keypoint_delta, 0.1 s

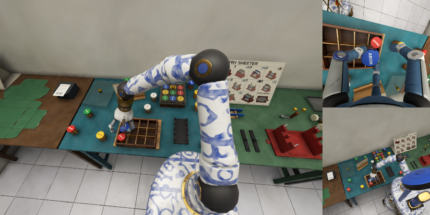R -203 636 327, -26 95 -17, -90 -17 40, 55, tips 0 -34 148, 38 22 147, -26 15 147. Base. Camera 795, 0 81 58, 100 0 0

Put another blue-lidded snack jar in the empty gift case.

R513508480492497503517504486t500509498i500500500m507490497 B500500500
